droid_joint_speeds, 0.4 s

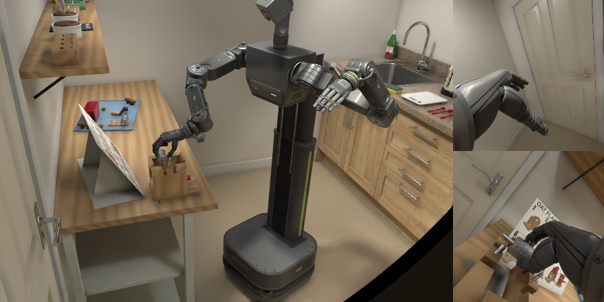R joints 84 -3 -106 61 29 -79 103, 679 26 168, 39 -15 -91, 84 -34 42, 30, tips 14 17 105, 20 60 105, 5 60 105, -8 36 47, -19 35 43. L joints 133 114 -89 118 84 -66 37, 391 502 450, 57 -25 -79, -79 -45 -42, 81, tips 13 10 103, 18 -89 104, 3 -90 105, -11 -90 102, -24 -88 86. Torso joints 808. Base. Camera 1374 1240 924, -57 -68 -47, -78 63 2

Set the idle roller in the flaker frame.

[-0.11, -0.08, 0.08, -0.16, -0.10, -0.06, -0.12, 0.81, -0.002, 0.001, -0.002, 0.000, 0.000, 0.000, 0.000, 0.000, 0.000, 0.000, 0.000, 0.000, 0.000, 0.000, 0.000, 0.00, 0.00, 0.00, 0.00, 0.00, 0.01, 0.00, 0.00, 0.000, 0.000, 0.000, 0.000, 0.000, 0.000, 0.000, 0.000, 0.000, 0.000, 0.000, 0.000, 0.000, 0.000, 0.000, 0.002, 0.000, 0.000, 0.000]
